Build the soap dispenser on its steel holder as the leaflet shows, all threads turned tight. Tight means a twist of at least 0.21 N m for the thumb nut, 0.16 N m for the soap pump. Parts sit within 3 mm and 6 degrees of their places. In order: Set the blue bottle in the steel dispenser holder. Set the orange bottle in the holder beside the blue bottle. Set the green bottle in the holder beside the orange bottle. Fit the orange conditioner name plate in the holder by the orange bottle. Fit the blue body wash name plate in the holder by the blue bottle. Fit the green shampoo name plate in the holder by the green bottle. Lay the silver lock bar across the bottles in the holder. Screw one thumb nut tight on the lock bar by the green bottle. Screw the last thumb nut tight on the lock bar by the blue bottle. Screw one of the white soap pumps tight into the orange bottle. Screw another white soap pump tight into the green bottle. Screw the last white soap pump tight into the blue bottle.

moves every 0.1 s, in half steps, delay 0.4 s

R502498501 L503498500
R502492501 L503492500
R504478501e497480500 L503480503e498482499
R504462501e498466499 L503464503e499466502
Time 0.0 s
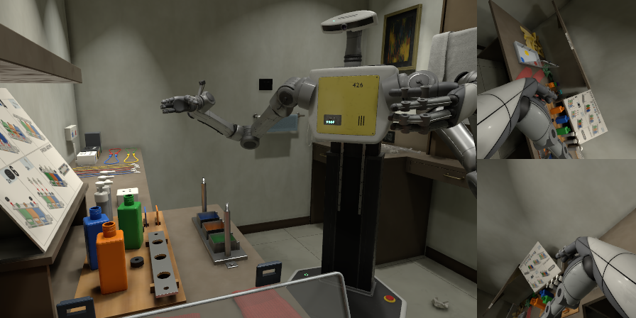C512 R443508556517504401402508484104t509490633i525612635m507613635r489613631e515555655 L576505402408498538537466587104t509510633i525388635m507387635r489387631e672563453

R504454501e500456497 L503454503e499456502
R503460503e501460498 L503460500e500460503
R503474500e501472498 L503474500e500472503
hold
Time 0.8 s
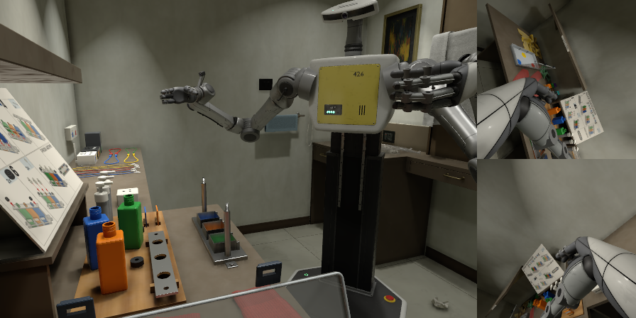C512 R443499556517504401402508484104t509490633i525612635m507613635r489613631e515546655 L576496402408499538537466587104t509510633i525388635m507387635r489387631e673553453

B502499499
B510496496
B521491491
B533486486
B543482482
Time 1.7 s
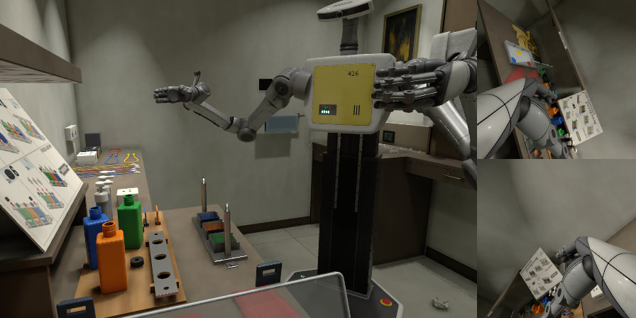C512 R435499555513504401401508487104t509490633i525612635m507613635r489613631e510546652 L563495397409498541539466586104t509510633i525388635m507387635r489387631e663553447

B558475475
B553477477
B546481481
B537485485
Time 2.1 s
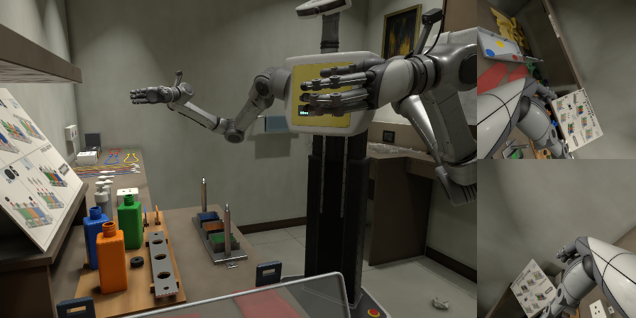C512 R410499552506504400400508495104t509490633i525612635m507613635r489613631e492546643 L525496385412498548546466582104t509510633i525388635m507387635r489387631e626553425

B526490489
B513494494
hold
hold
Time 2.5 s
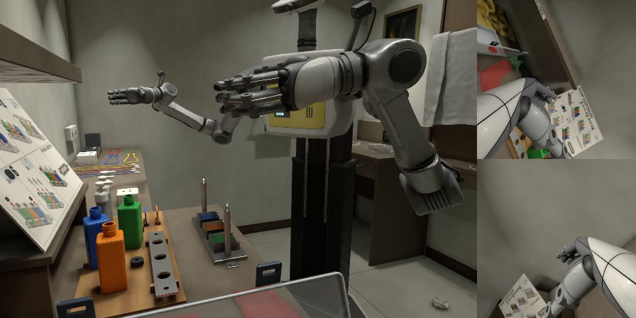C512 R392499552501504400400508500104t509490633i525612635m507613635r489613631e481546639 L499496379415499553550466580104t509510633i525388635m507387635r489387631e606553415

hold
hold
hold
hold
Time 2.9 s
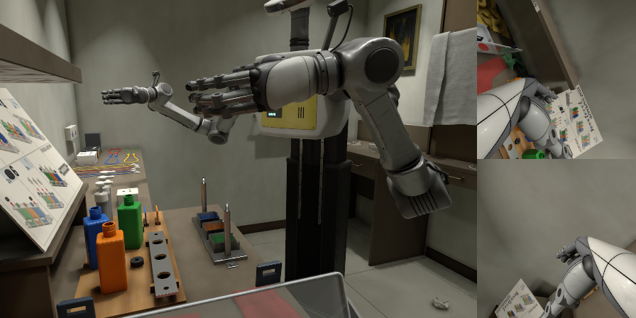C512 R389499553499504400400508501104t509490633i525612635m507613635r489613631e477546637 L492496378416498554551466579104t509510633i525388635m507387635r489387631e596553411

hold
hold
hold
hold
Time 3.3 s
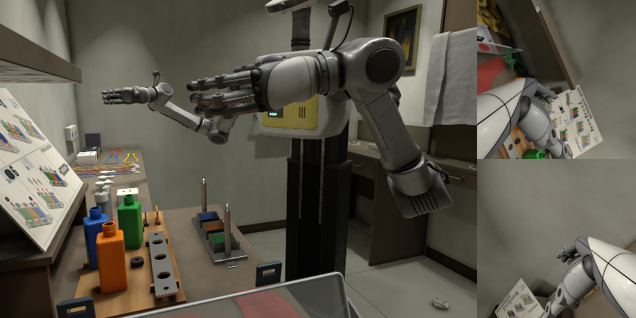C512 R388499552499504400400508501104t509490633i525612635m507613635r489613631e476546637 L492496378416499554551466579104t509510633i525388635m507387635r489387631e596553411

hold
L497500503497502500500
L485502511491506498500
L466506522484514497500
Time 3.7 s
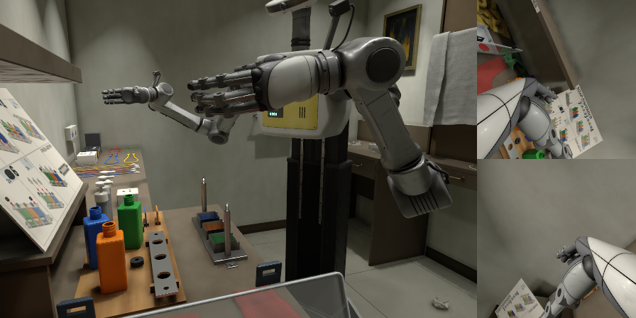C512 R389499552499504400400508501104t509490633i525612635m507613635r489613631e477546637 L492496378416499554551466579104t509510633i525388635m507387635r489387631e596553411

L449508533477520496500
L433514543468526494500
L421518554460532495500
L413526563451538496500
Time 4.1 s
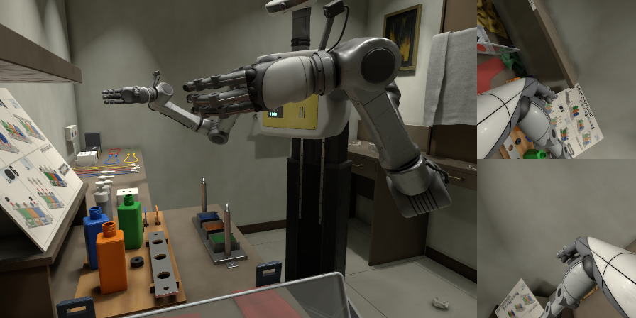C512 R389499553499504400400508501104t509490633i525612635m507613635r489613631e477546637 L489497380419503558555470578104t509510633i525388635m507387635r489387631e594552410

L409532572446544496500e438456474
L408536579442548498500e435448475
L408542582435552500500e430442475
L412548580431554505500e428436477
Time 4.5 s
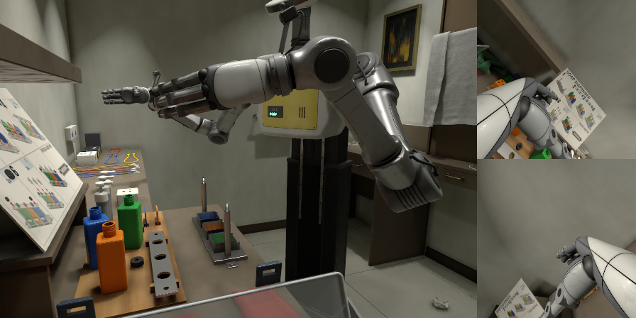C512 R388499552499504400400508501104t509490633i525612635m507613635r489613631e477546637 L475501389431520570568485572104t509510633i525388635m507387635r489387631e588548407

L420554574430556506500e429430480
L429556566428558508500e429426485
L438560555428558508500e429420488
L447558542430556509500e434420492
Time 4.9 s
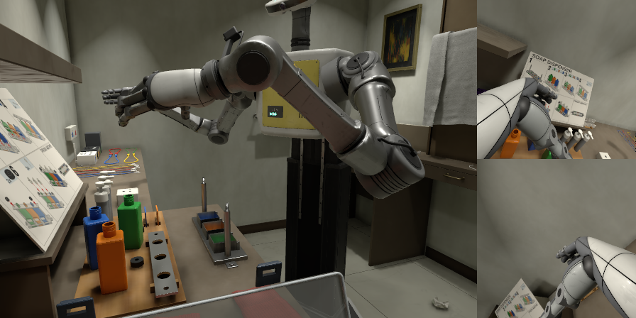C512 R388499553499504400400508501104t509490633i525612635m507613635r489613631e477546637 L454512408461556573591513539104t509510633i525388635m507387635r489387631e571535400

L457554524433554512500e439422496
L464548509436554512500e445422501
L470542496441550511500e448422503
L476534485444546511500e454430506
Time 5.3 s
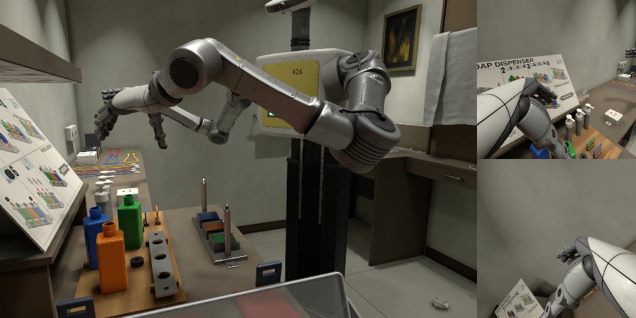C512 R388499553499504400400508501104t509490633i525612635m507613635r489613631e477546637 L443524418481583552597525495104t509510633i525388635m507387635r489387631e560523398

L481524476450542510500e462436508
L485516472457536508500e465446510
L489508473465530507500e471454510
L492506475472524505500e477462509
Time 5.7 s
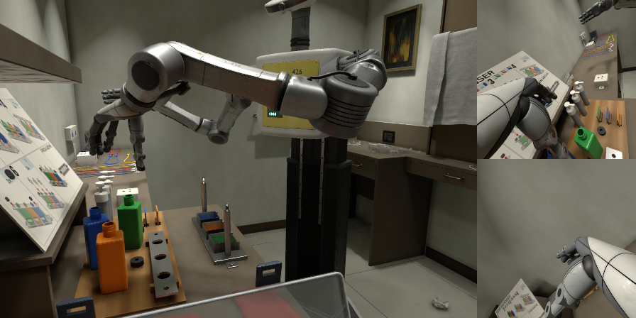C512 R388499553499504400400508501104t509490633i525612635m507613635r489613631e477546637 L435535417487598517584520449104t509510633i525388635m507387635r489387631e548507398

L497500479479518503500e484466507
L499498486486510501500
L501498493493504502500
hold
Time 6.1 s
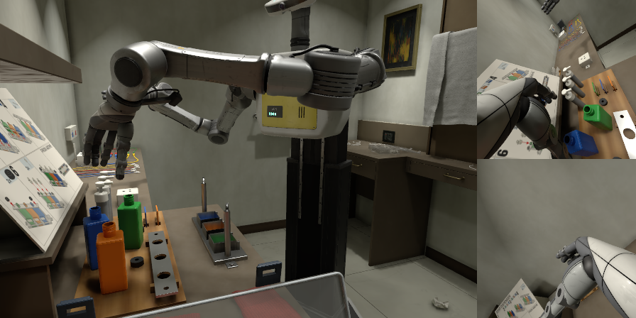C512 R388499553499504400400508501104t509490633i525612635m507613635r489613631e477546637 L431539411483598492567506426104t509510633i525388635m507387635r489387631e542496399

L504498501
L504496501500500500500
hold
L502510501500502500500t501496501i500504501m500504500r500504500
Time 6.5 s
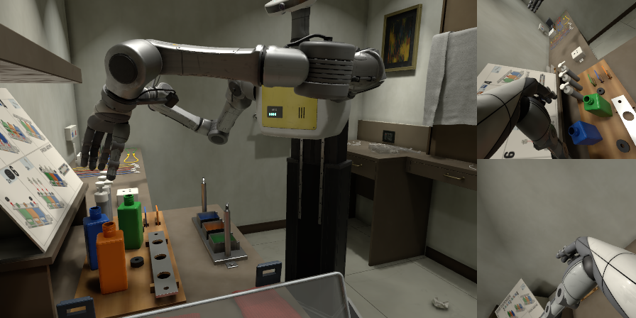C512 R388499553499504400400508501104t509490633i525612635m507613635r489613631e477546637 L430539408481597485562500422104t509510633i525388635m507387635r489387631e540491400

L502532501t501493501i500507501m500507500r500507500
L501554498500504500500t502491500i500510500m500510500r500510500
L498568496500504500500t502490500i500510500m500511500r500510500
L495570496500504500500t502490500i500510500m500511500r500511500
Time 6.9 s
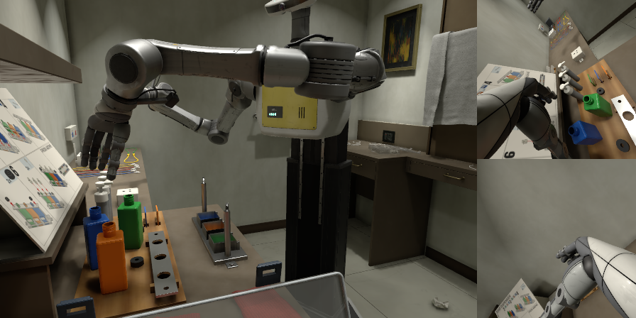C512 R388499553499504400400508501104t509490633i525612635m507613635r489613631e477546637 L430539408481597485562500422104t509510633i525388635m507388635r489387631e540491400

L494566495t502490500i500510500m500511500r500511500e479532519
L492558494t500494500i500502500m500501500r500505500
L494552492t501478498i499510499m500506499r500504500
L495544493499500502500t500499500i500501500m500503500
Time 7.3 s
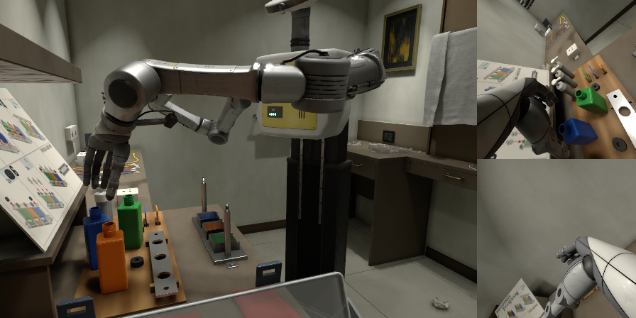C512 R388499552499504400400508501104t509490633i525612635m507613635r489613631e477546637 L429553407481597486560500420078t511496634i525402636m506402635r489401631e538499402

L497538495t500495500i500503500
L498526496t499508500i501498500
L501512498
L502500501
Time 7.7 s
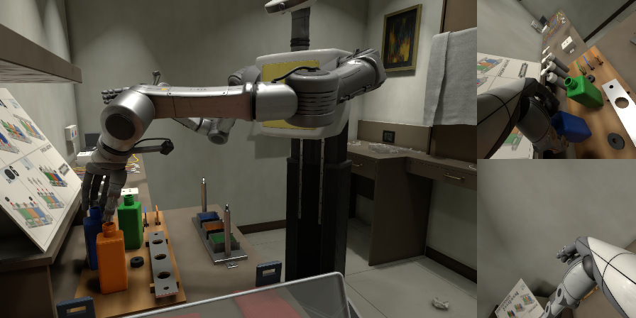C512 R388499553499504400400508501104t509490633i525612635m507613635r489613631e477546637 L427564406481597486559500420054t513481634i524412635m506409635r489408631e535505406

hold
hold
hold
hold
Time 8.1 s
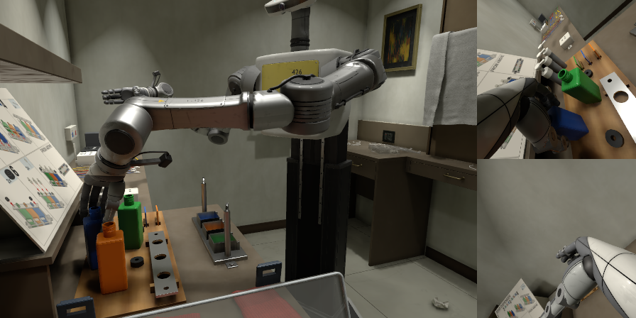C512 R388499553499504400400508501104t509490633i525612635m507613635r489613631e477546637 L426568405481597485559500420062t512488634i525410635m506410635r489409631e534507407

L506494499
hold
L504496501
hold
L503498503
Lt500497500i500502500m500502500r500502500
L503500500t501494500i500506500m500506500r500506500
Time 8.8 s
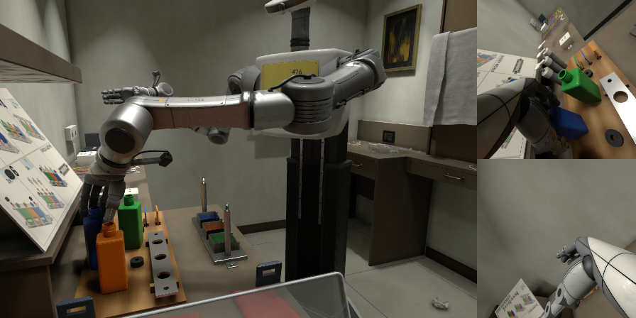C512 R388499553499504400400508501104t509490633i525612635m507613635r489613631e477546637 L427568405481597485559500420063t512488634i525410635m506410635r489409631e534507407

Lt501491501i500509500m500509500r500509500
L502500501t502489501i500510500m500510500r500510500
Lt502490500i500510500m500510500r500510500
Lt500498500i500501500m501500500
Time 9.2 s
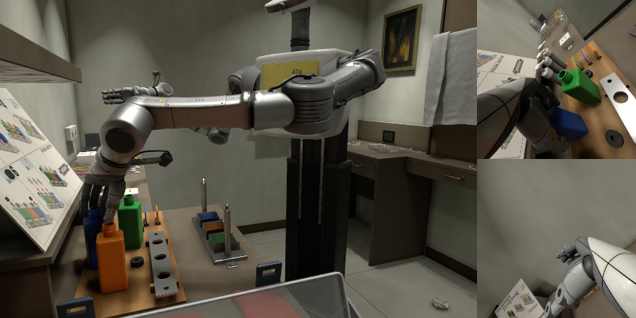C512 R388499553499504400400508501104t509490633i525612635m507613635r489613631e477546637 L427568405481597485559500420058t513486634i525412635m506412635r489411631e534507407

Lt501482496i499508498m500504498r500502499
Lt504464488i498517495m500508497r500505499
Lt505454481i498524492m499513495r500507498
Lt505456482m499513496r500507499
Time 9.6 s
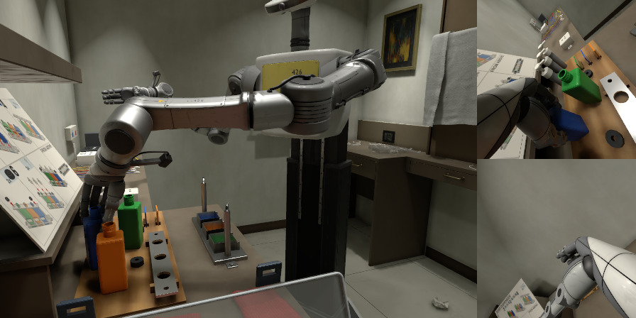C512 R388499553499504400400508501104t509490633i525612635m507613635r489613631e477546637 L426568405481597485559500420042t514480635i525421636m506421636r489420632e533507407

Lt505455481i498528491m499516495
Lt505455482i497528492
Lt505455482
Lt505455481
Lt505455481m500515496r500507498
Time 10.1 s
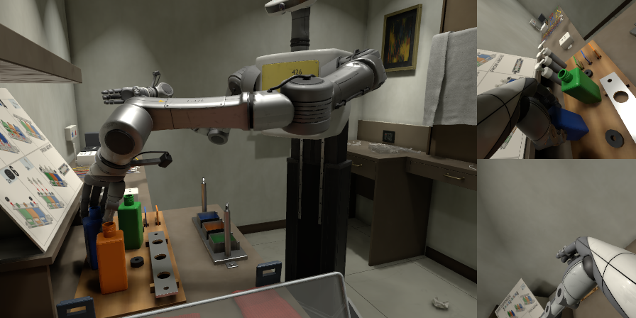C512 R388499553499504400400508501104t509490633i525612635m507613635r489613631e477546637 L426568405481597485559500420039t514476634i525421635m506420635r489420631e534507407

Lt505455481
Lt505455481
L503492500t504455481
L503474500t504456482i499527492
L504450501500498500500t504456482
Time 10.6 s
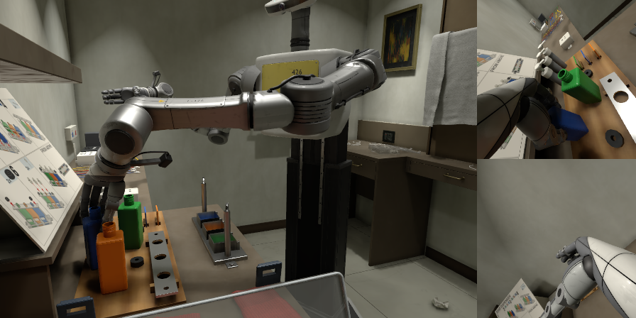C512 R388499553499504400400508501104t509490633i525612635m507613635r489613631e477546637 L426568405481597485559500420039t514477634i524421635m506421635r488421631e534507407

L506422505500486500500t504456482i498526492e515454479
L508402509500474500500t504457482r500506499e524440471
L517394517500466500500t504457483e535438467
L527398527500464500500t504457483e540440468
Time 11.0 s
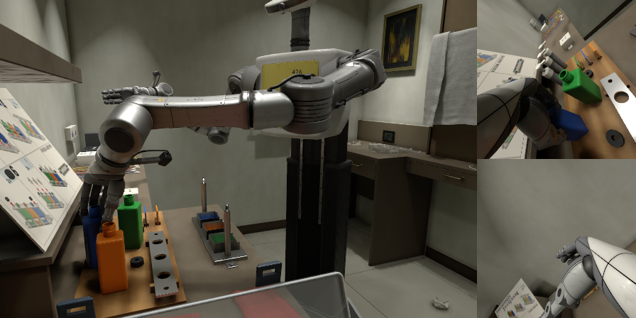C512 R388499552499504400400508501104t509490633i525612635m507613635r489613631e477546637 L426567405481597485559500420039t514477634i525421635m506421635r488420631e534506407

L539406540502462501500t504457483e548438467
L550420552502462501500t503457483e548446470
L561438564502464501500t503457483
L568456572500464500500t503457483
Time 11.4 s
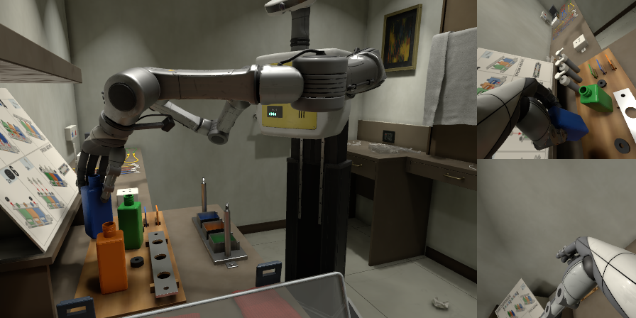C512 R388499553499504400400508501104t509490633i525612635m507613635r489613631e477546637 L428549407484597482571499430039t514477634i525421635m506421635r488420631e539495401

L572478579501462498500t503457483
L574492580503462500500t503457483
L576510581503462500500t503457483
L575522578501462498500t503457483
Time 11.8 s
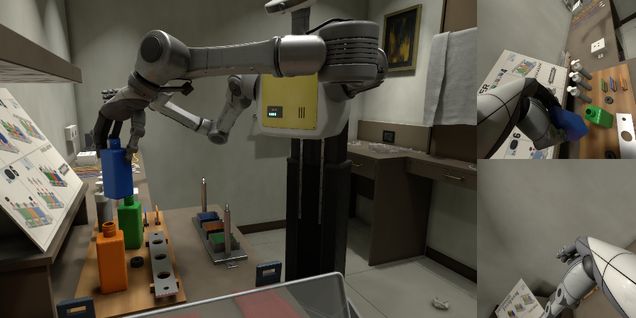C512 R389499553499504400400508501104t509490633i525612635m507613635r489613631e477546637 L439531418488597478589500454039t514477634i525421635m506421635r488420631e552483393

L574534577501464498500t503457483
L569542573501464498500t503457483
L566552571500462497500t503457483
L561562567500462497500t503457483e453548526
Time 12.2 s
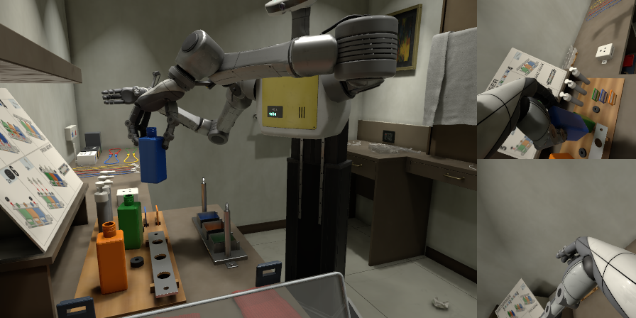C512 R388499553499504400400508501104t509490633i525612635m507613635r489613631e477546637 L452530433493597476597501476039t514477634i525421635m506421635r488420631e556484392

L555572562500462497500t503457483
L549578551500464497500t503457483
L534574534500470497500t502457483r501507499
L520562519500478497500t502457483
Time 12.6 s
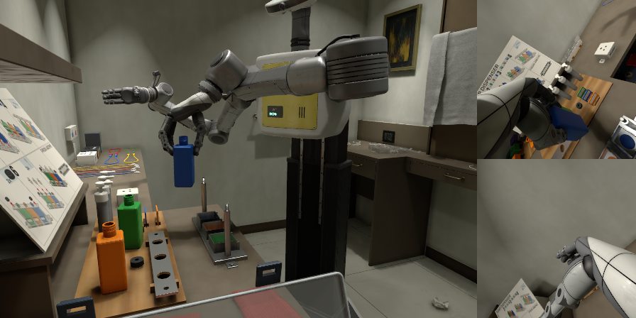C512 R389499553499504400400508501104t509490633i525612635m507613635r489613631e477546637 L466538448500597476600501503039t514477634i525421635m506421635r488420631e552493394

L509534508500488497500t502457483
Lt502457483
L502500501500500500500t502457483
Lt502457483
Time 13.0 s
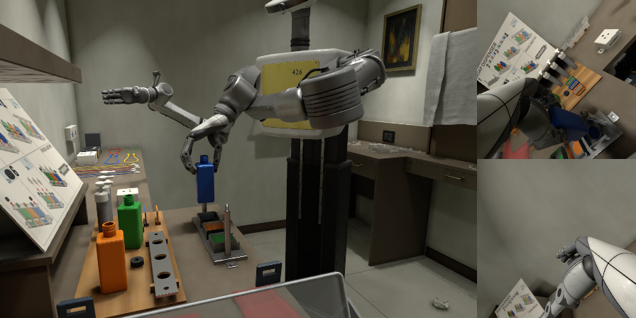C512 R388499553499504400400508501104t509490633i525612635m507613635r489613631e476546637 L476553458506597477596501527039t514477634i525421635m506421635r489420631e544506400

Lt502457483
Lt502457483
Lt502457483
L503510500t502457483
L501528498497500500500t502457483
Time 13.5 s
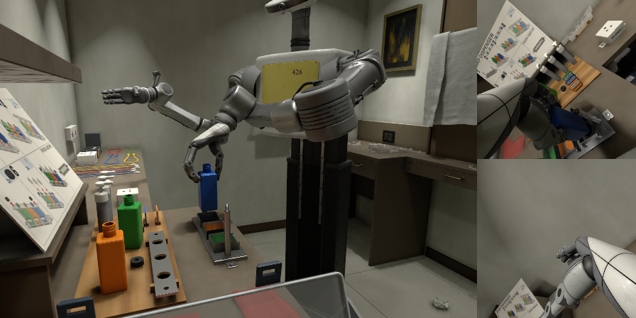C512 R388499553499504400400508501104t509490633i525612635m507613635r489613631e477546637 L477557459508597477595500532039t514477634i525421635m506421635r489420631e542510402

L501540498496500499500t502457483i498525492e496516507
L502540501t502457483
L502532501t502457483
L503524500t502457483
L503514500t502457483
Lt502457483
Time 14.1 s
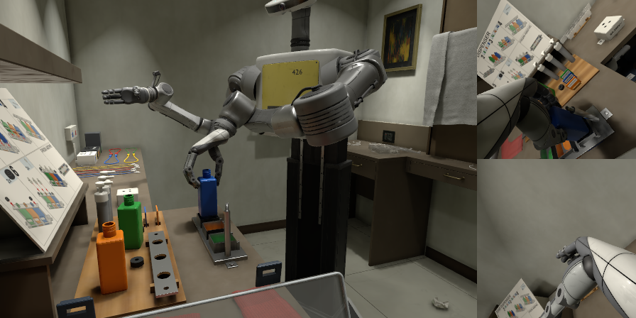C512 R388499553499504400400508501104t509490633i525612635m507613635r489613631e477546637 L476563459509596475595500532039t514477634i525421635m506421635r489420631e542513403

Lt502457483
Lt502457483
Lt501459485i498524493m500514496
Lt500479495i499512498m500507498r500503499
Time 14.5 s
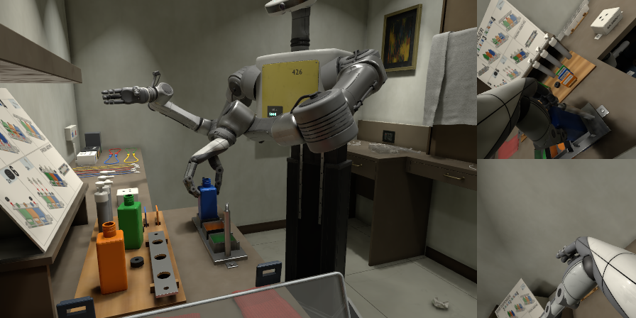C512 R388499553499504400400508501104t509490633i525612635m507613635r489613631e477546637 L476568459509596475595500532039t514477634i525422635m506421635r489420631e543515403

Lt500500499i499500500m499500500r500500501
Lt500501500i500499500m500499500r500499500
Li500499500m500499500r500499500
Lt500499500i500499500m500499500r500499499
Lt500500499i500499500m500498500r500498500
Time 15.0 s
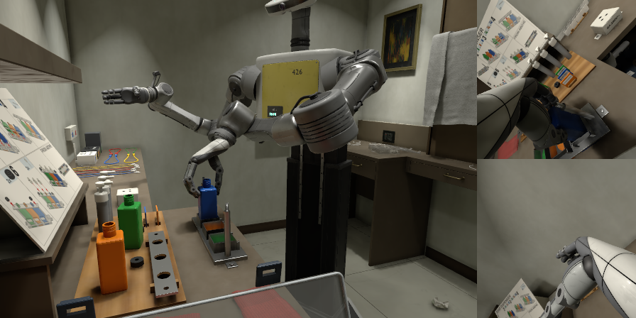C512 R388499553499504400400508501104t509490633i525612635m507613635r489613631e477546637 L476568459509596475595500532041t514478634i525421635m507420635r489420632e543515403

Lt499504500i500495500m500495500r500495500
Lt499508500i500491500m500492500r500492500
Lt499508500i500491500m500492500r500492500
Lt499504500i500495500m500496500r500495500
Lt500501500i500499500r500499500
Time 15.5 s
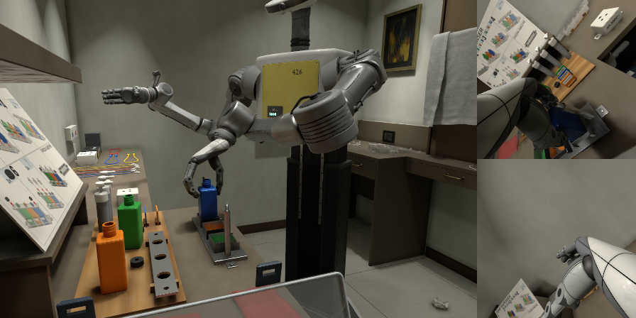C512 R388499553499504400400508501104t509490633i525612635m507613635r489613631e477546637 L476568459509596475595500532045t514480634i525419635m506419635r489418631e543515403

Li500502500m500501500r500501500
Lt500499500
Li500501500
hold
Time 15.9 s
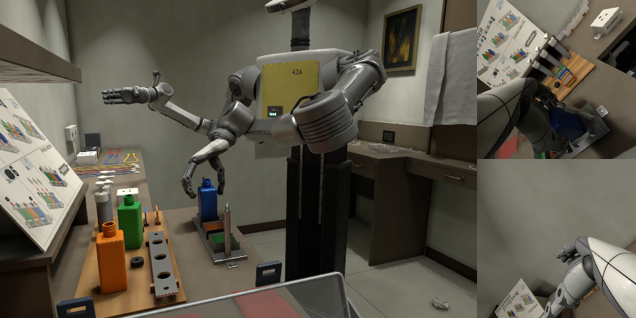C512 R388499553499504400400508501104t509490633i525612635m507613635r489613631e477546637 L476568459509596475595500532061t512488634i525411636m506410635r489410631e543515403

hold
L499468507t500502500i500498500m500498500r500498500
L497436513
L491412508502500501500e478448498
L484408494506498502500e491442490
L472416461509498502500e515444476
L464430428510498503500e538452467
L457446404510498503500
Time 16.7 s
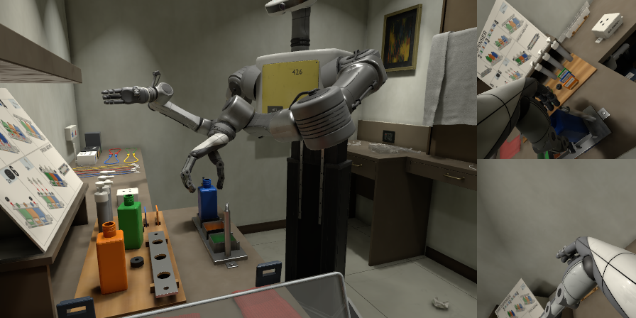C512 R388499552499504400400508501104t509490633i525612635m507613635r489613631e477546637 L476560461508597475595500532063t512489634i525410636m506409635r489409632e540510403

L456458396509498505500
L458470395509500505500
L458478395509500505500
L457484392511498506500e534488484
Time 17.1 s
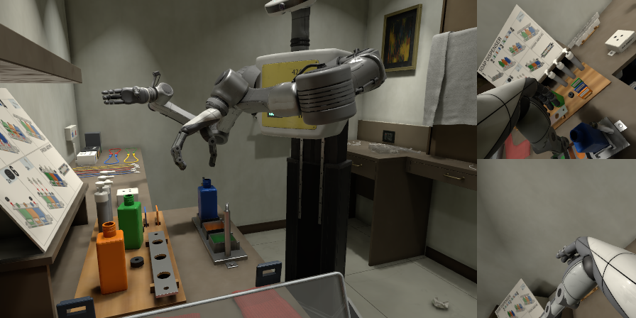C512 R388499553499504400400508501104t509490633i525612635m507613635r489613631e477546637 L470545454507598480594499533063t512489634i525410636m506409635r489409631e543501399

L459490390511498506500
L457496389509498505500
L459502390509498505500
L457510392508498506500
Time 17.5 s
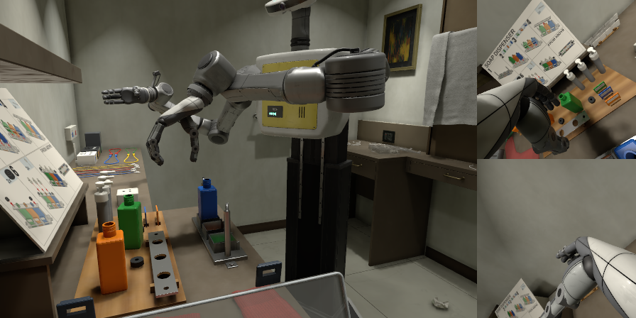C512 R389499553499504400400508501104t509490633i525612635m507613635r489613631e477546637 L460539432506599488594499533063t512489634i525410636m506409635r489409631e553497394

L459518393508498506500
L461532397509498505500e485516508
L464544405509498505500e480520512
L475556430508498506500e478526511
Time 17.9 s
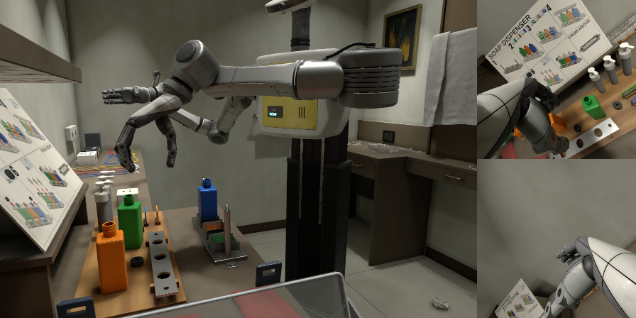C512 R388499552499504400400508501104t509490633i525612635m507613635r489613631e477546637 L450537407503600496594499535063t512489634i525410636m506409635r489409631e558496392

L485560459
L496540483502498504500
hold
L503502503
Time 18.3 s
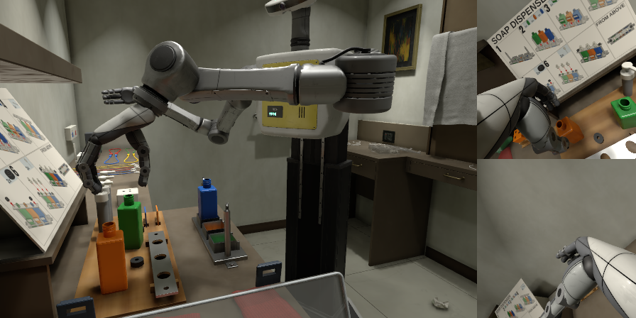C512 R388499553499504400400508501104t509490633i525612635m507613635r489613631e477546637 L442543389500600503593499536063t512489634i525410636m506409635r489409631e555498393

hold
hold
hold
L503500500
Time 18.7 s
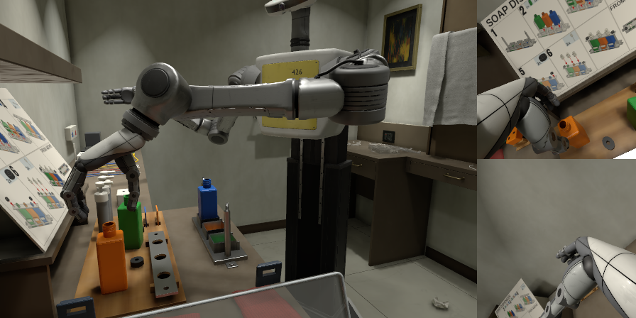C512 R388499552499504400400508501104t509490633i525612635m507613635r489613631e477546637 L440551384498600505593500536063t512489634i525410636m506409635r489409631e554502394

hold
L502500501
hold
hold
hold
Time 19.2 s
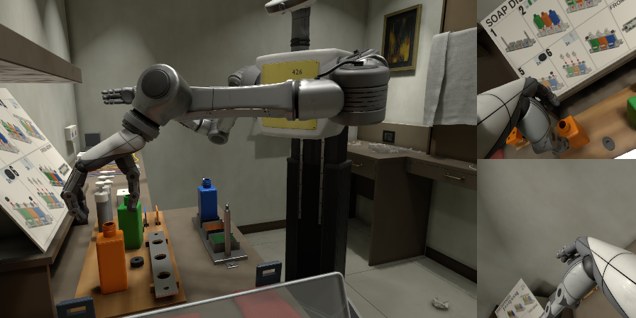C512 R388499553499504400400508501104t509490633i525612635m507613635r489613631e477546637 L440551384498600505593500537063t512489634i525410636m506409635r489409631e554502394

L504518501
L503538503
L502556504
L500560503498500499500
L502554504
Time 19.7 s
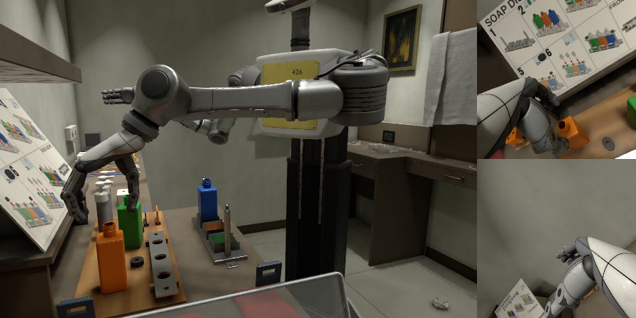C512 R388499553499504400400508501104t509490633i525612635m507613635r489613631e477546637 L439552384498600505593500536063t512489634i525410636m506409635r489409631e554503394

L503540503
L504520501
hold
hold
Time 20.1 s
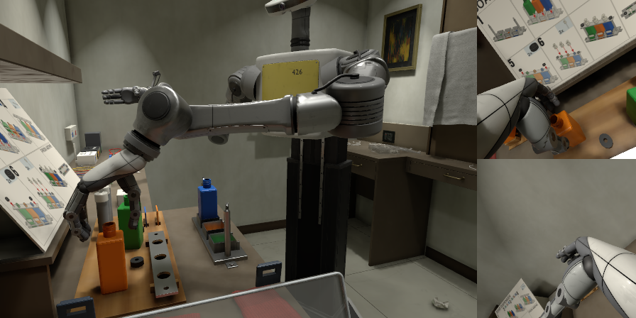C512 R388499552499504400400508501104t509490633i525612635m507613635r489613631e477546637 L439562384498600505593500536063t512489634i525410636m506409635r489409631e553508396

hold
hold
hold
L503496500
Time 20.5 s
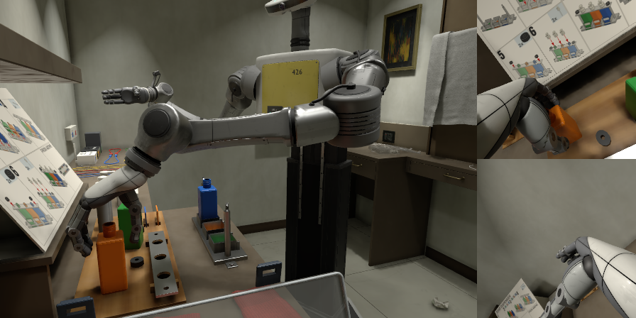C512 R388499553499504400400508501104t509490633i525612635m507613635r489613631e477546637 L439568385499600504593500536063t512489634i525410636m506409635r489409631e553512397

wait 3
Lt501496500i500503500m500504500r500503500
Lt501492500i500507500m500507500r500507500
Lt502490500i500510500m500510500r500510500
Lt502489501i500511500m500510500r500511500
Lt502490501i500511500m500511500r500511500
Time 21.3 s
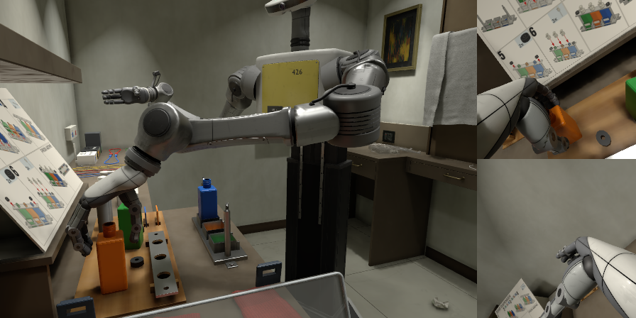C512 R388499553499504400400508501104t509490633i525612635m507613635r489613631e477546637 L439567385499600504593500536063t512489634i525410636m506409635r489409632e553512397

Lt500502500i500501500m500501500r500505500
Lt501483496i499508498m500503498
Lt504464488i498516495m500507497r500505499
Lt506452481i498525492m500512496r500507498
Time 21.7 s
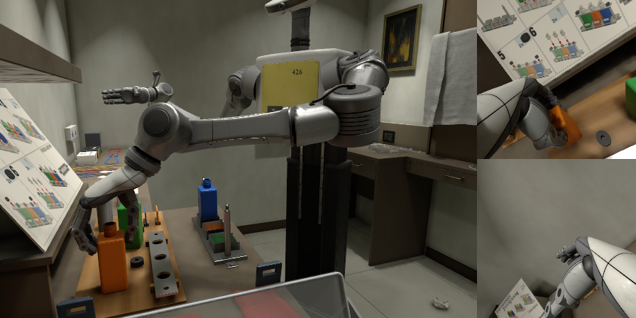C512 R388499553499504400400508501104t509490633i525612635m507613635r489613631e477546637 L439567385499600504593500536042t514480635i525421636m506421636r489421632e553512397

Lt505455482r500508498
Lt505454481i497528491m499516495
Lt505454481
Lt505454481
